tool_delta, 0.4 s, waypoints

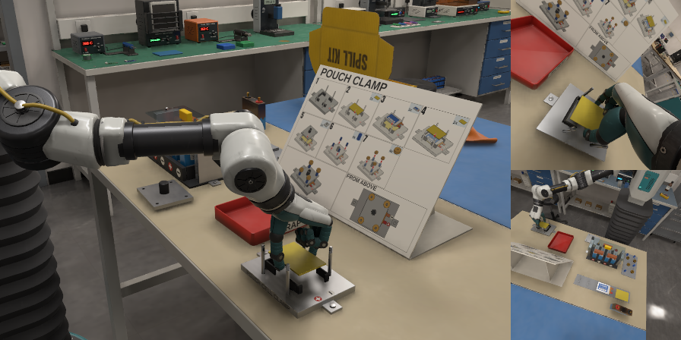R 65 465 721, 0 100 0, 83 0 56, 35, tips 15 11 125, 15 79 125, 6 44 69, -10 41 61, -21 40 55. Base. Camera 514, 0 40 92, 100 1 0

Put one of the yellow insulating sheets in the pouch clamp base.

R500499510500500500486t500503500i500496500m500500500r500500500l500500500 B500500500
